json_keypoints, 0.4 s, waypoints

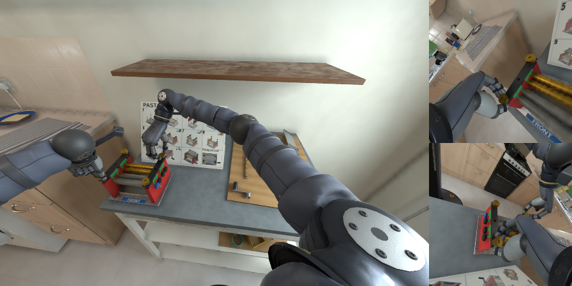R 602 -102 140, 0 0 -100, -40 92 0, 18, tips 14 29 124, 24 63 125, 6 61 125, -10 40 61, -21 40 55. L 613 109 140, 0 1 -100, -92 -40 0, 18, tips 15 -29 125, 23 -63 125, 6 -62 125, -10 -40 61, -21 -40 55. Base. Head -33 39. Camera 122 -47 546, 65 -43 -63, -55 -84 0
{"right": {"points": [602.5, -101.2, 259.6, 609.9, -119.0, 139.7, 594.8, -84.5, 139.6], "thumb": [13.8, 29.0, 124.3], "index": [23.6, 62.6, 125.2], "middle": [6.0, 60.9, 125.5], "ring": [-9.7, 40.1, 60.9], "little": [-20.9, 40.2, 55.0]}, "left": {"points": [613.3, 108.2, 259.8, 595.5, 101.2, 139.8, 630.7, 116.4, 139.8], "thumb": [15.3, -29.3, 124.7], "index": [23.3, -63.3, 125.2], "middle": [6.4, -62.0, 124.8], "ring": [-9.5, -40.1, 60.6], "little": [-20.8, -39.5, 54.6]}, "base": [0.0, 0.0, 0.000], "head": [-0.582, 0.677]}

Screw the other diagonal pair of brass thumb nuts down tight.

{"right": {"points": [602.6, -101.5, 259.8, 597.9, -112.1, 139.9, 606.9, -91.7, 139.8], "thumb": [16.7, 40.4, 121.8], "index": [22.7, 57.6, 124.1], "middle": [5.9, 54.5, 123.4], "ring": [-9.7, 40.6, 57.5], "little": [-20.9, 40.3, 52.4]}, "left": {"points": [614.6, 108.5, 260.4, 603.3, 113.2, 140.5, 624.2, 103.9, 140.3], "thumb": [15.3, -41.2, 121.7], "index": [23.3, -57.9, 123.7], "middle": [6.4, -58.4, 123.2], "ring": [-9.5, -40.6, 57.9], "little": [-21.0, -40.5, 51.9]}, "head": [-0.566, 0.680]}
